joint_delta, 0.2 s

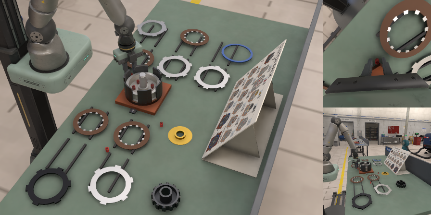R joints -17 18 0 138 -9 21 60, 371 87 22, 6 -4 -100, 57 82 0, 27. Torso joints 520. Base. Camera 1011 -1057 1178, -28 63 -73, 92 39 -1

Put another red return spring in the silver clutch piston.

R500503499501499496500500
